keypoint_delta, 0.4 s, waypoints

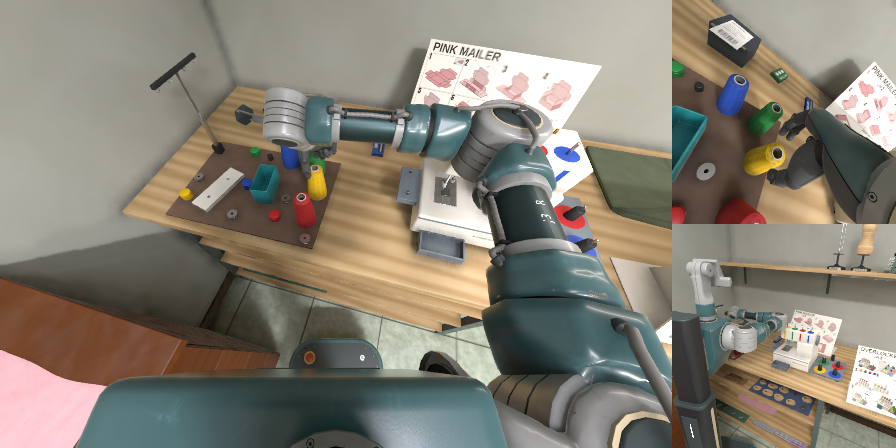R -56 414 430, 0 100 1, 35 -1 94, 55, tips 15 11 125, 24 81 125, 6 81 125, -10 41 66, -22 39 60. Base. Head 0 59. Camera 541, 0 86 52, 100 0 0

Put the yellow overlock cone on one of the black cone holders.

R501530500501500510493501488t500506500i500492500m500492500r500500500l500500500
